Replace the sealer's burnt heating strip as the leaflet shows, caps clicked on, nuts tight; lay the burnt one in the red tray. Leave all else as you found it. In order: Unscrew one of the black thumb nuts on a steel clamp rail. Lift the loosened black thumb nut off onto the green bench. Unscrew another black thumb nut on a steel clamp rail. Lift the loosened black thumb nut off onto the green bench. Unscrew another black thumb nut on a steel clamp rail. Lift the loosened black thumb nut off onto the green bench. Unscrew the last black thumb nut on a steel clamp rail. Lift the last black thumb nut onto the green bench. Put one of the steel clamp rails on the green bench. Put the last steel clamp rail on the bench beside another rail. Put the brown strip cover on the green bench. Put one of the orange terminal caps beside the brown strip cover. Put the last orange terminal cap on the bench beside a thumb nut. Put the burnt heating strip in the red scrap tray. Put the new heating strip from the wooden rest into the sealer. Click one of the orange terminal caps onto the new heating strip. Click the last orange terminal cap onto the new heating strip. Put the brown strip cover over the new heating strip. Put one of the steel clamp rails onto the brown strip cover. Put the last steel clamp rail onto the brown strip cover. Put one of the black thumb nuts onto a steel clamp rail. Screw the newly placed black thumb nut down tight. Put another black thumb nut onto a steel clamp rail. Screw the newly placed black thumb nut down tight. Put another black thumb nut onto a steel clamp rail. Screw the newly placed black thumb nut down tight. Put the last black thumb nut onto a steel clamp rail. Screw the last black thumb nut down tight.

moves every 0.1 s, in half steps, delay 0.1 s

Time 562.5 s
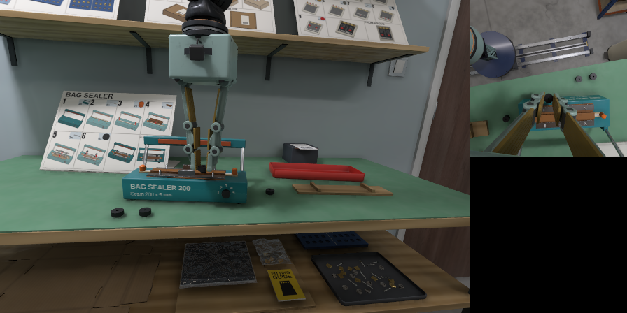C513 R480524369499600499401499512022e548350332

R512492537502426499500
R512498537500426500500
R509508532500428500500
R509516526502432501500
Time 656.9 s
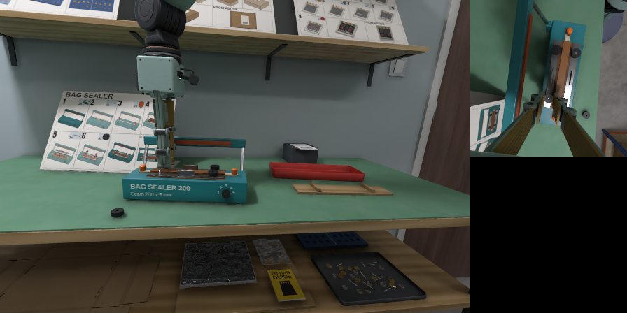C513 R451531393500600500502500400025e527368347

R500500500500498500500
R500500500500472500500
R500500500500440500500
R500500500500424500500
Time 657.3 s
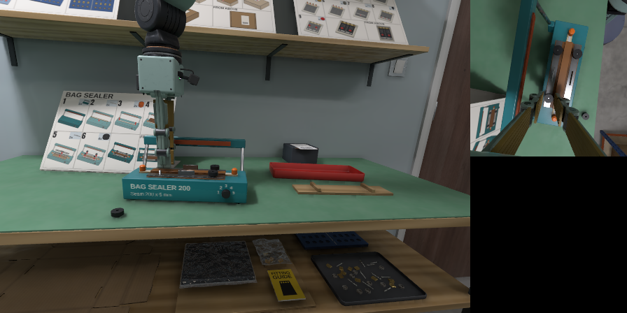C513 R451531393500600500510500401031e527368347

R500500500500420500500
R500500500500420500500
R500500500500420500500
R500500500500420500500
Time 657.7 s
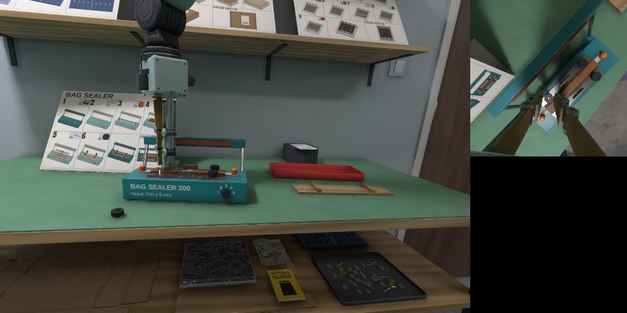C513 R451531393500600500564500423031e527368347

R500500500500422500500
R500500500500422500500
R500500500500420500500
R500500500500420500500
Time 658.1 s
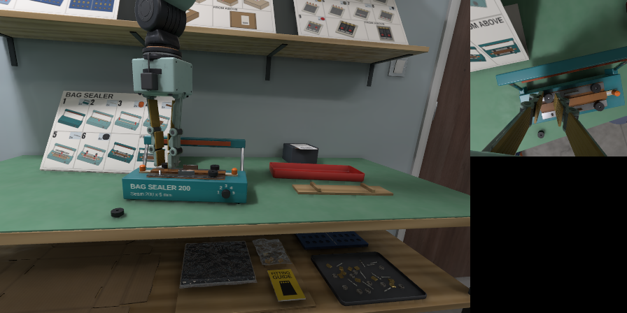C513 R451531393500600500596500473031e527368347

R500500500500420500500
R500500500500422500500
R500500500500422500500
R500500500500420500500
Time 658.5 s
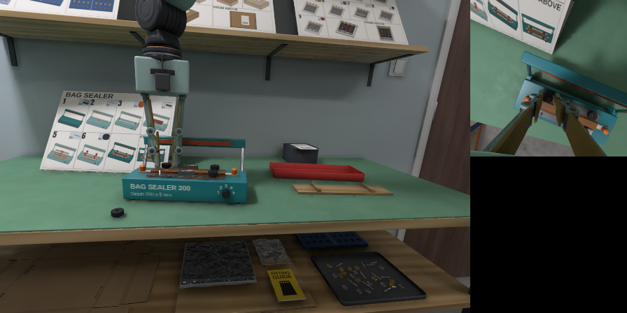C513 R451531393500600500595500533031e527368347

R500500500500420500500
R500500500500422500500
R500500500500422500500
R500500500500420500500
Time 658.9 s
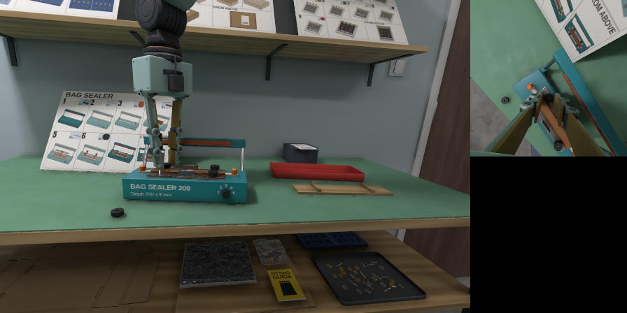C513 R451531393500600500560500580031e527368347

R500500500500420500500
R500500500500422500500
R500500500502422501500
R500500500502420501500
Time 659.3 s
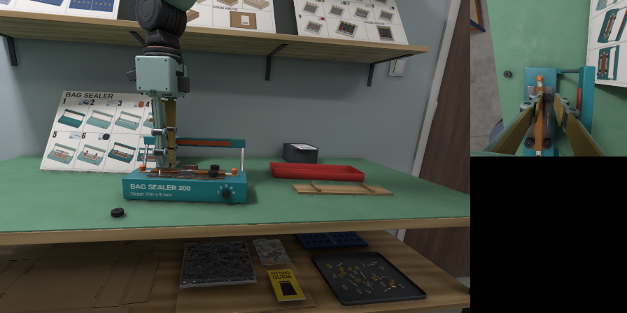C513 R451531393500600500503500600031e527368348

R500500500500420500500
R499500502501422498500
R500500500500422500500
R501500498500420500500
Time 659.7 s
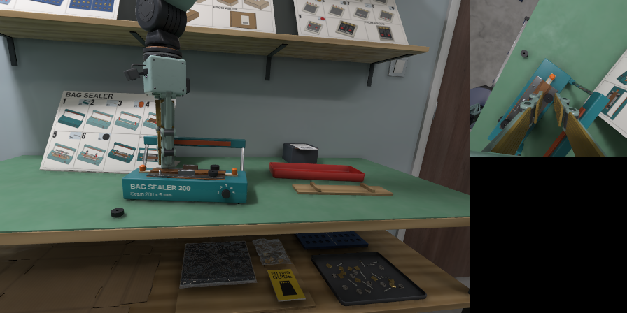C513 R451531393500600500446500584031e527368347

R502500501500420500500
R500500500500420500500
R500500500500422500500
R500500500500422500500
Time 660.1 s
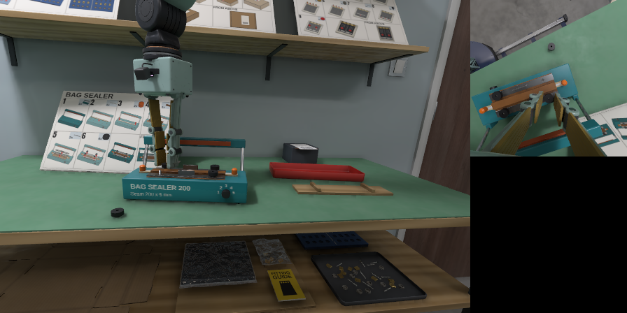C513 R451531393500600500408500538031e527368347

R500500500500442500500
R500500500500474500500
hold
hold
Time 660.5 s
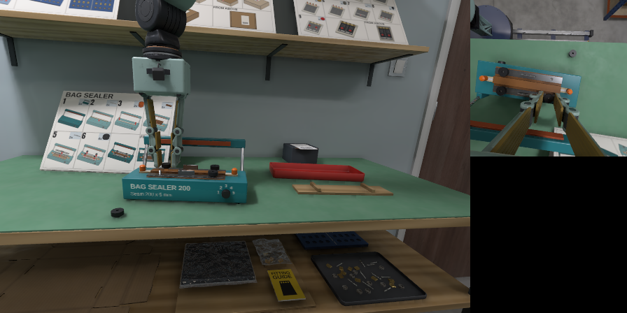C513 R451531393500600500400500498031e527368347

R500500500500500500487
hold
hold
hold
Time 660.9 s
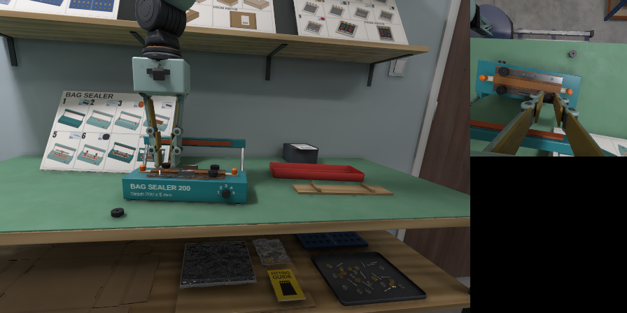C513 R451531393500600500400500497024e527368347

hold
hold
R500500500500508500493
R500500500500538500504
R500500500500566500500
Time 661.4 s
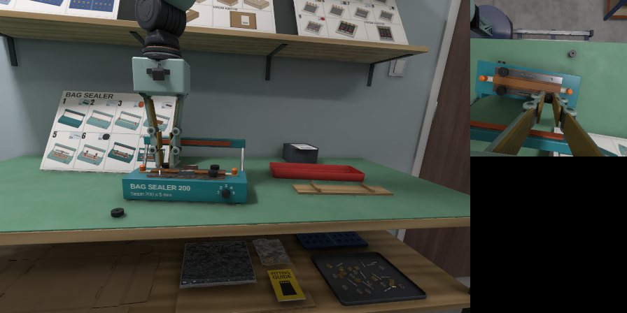C513 R451531393500600500400500500022e527368347

R500500500500578500500
R500500500500580500500
R500500500500580500500
R500500500500578500500
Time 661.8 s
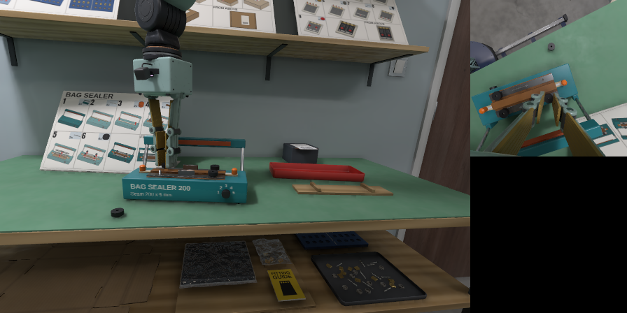C513 R451531393500600500415500552022e527368347

R500500500500578500500
R500500500500580500500
R500500500500580500500
R500500500500580500500
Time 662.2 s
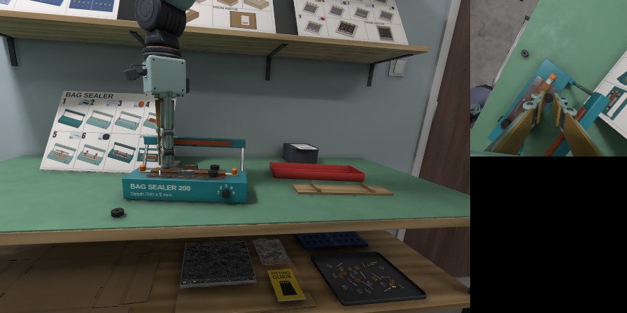C513 R451531393500600500459500591022e527368347

R500500500500580500500
R500500500500578500500
R500500500500578500500
R500500500500580500500
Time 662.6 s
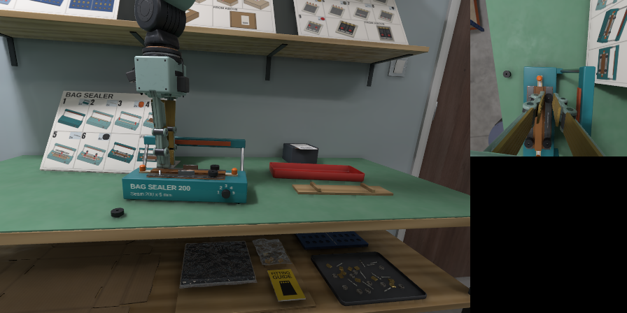C513 R451531393500600500518500598022e527368347

R500500500499580502500
R500500500499580502500
R500500500500580500500
R500500500498580499500
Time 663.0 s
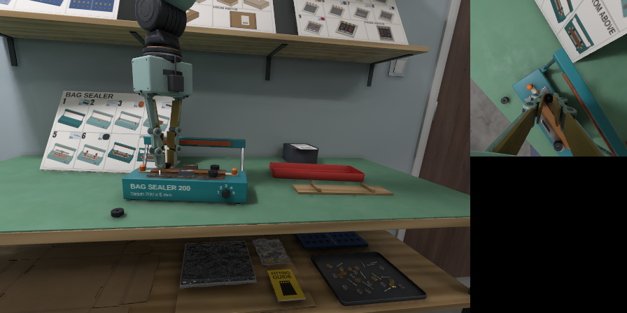C513 R451531393500600501571500571022e527368347

R500500500500578500500
R500500500500578500500
R500500500500580500500
R500500500499580502500
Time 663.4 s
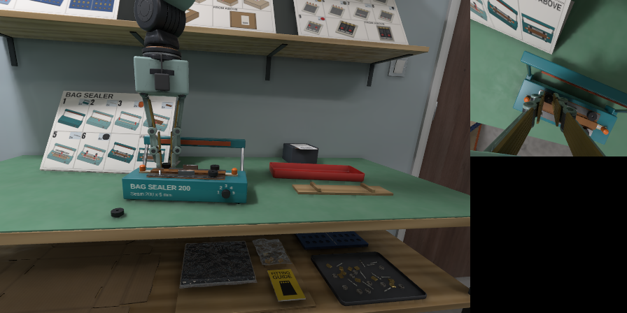C513 R451531393500600500598500518022e527368347

R500500500499580502500
R500500500500580500500
R500500500500578500500
R500500500500578500500
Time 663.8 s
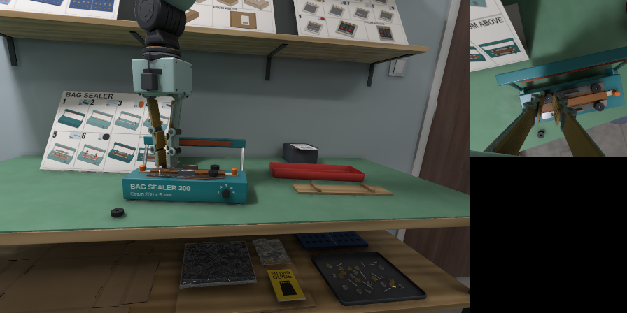C513 R451531393500600500591500459022e527368347

R500500500500580500500
R500500500499580502500
R500500500499580502500
R500500500500580500500
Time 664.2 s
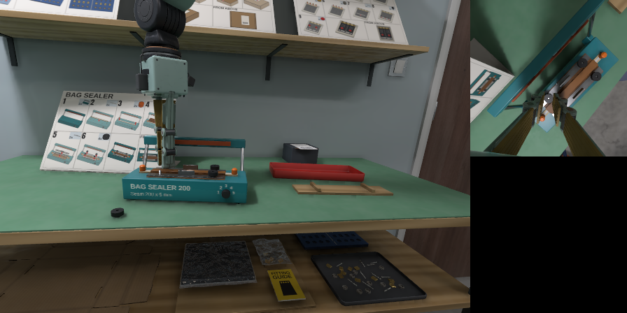C513 R451531393500600500552500414022e527368347

R500500500500576500500
R500500500500548500500
R500500500500518500500
hold
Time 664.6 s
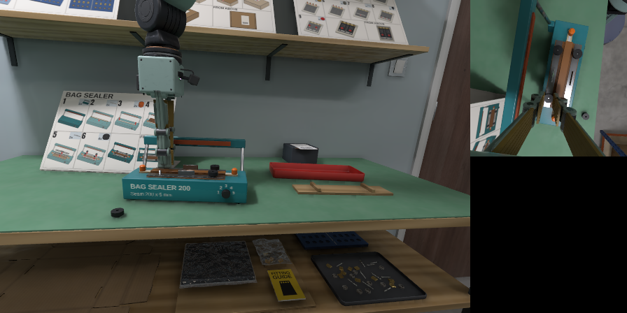C513 R451531393500600500503500400022e527368347

hold
R500500500500498500510
R500500500500498500508
R500500500500500500500
